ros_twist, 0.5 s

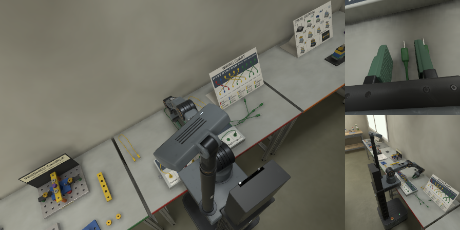R 477 -32 42, -86 3 -51, 4 100 -1, 37. Base. Camera -250 318 1287, 55 -22 -81, -53 -84 -13

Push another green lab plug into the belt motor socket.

twist: {linear: {x: 0.000, y: 0.000, z: -0.030}, angular: {x: 0.00, y: 0.00, z: 0.00}}
gripper: {position: 0.021}
cmd_vel: {linear: {x: 0.000, y: 0.000}, angular: {z: 0.000}}
